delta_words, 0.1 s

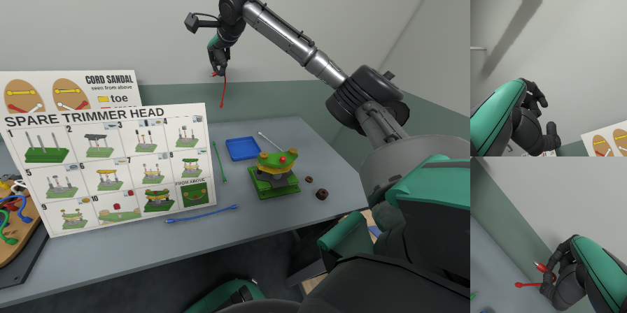R -46 181 588, 7 98 16, -48 -11 87, 0, tips 18 37 106, 19 52 108, 7 45 63, -10 43 56, -22 42 51. L -414 -131 164, -38 66 65, 33 76 -57, 15, tips 17 -25 107, 17 -68 108, 7 -43 75, -10 -40 66, -21 -39 60. Base. Head -30 38. Camera 454, 4 70 72, 100 -6 0

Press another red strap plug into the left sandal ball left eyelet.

R left 31 up 37 near 16 tipaway 3 ccw 6 tipright 6t501510495i502491495m500499501r499500499l501499500 L right 0 open 1t500500500i500500500m500500500r500500499l500500500 B500500500
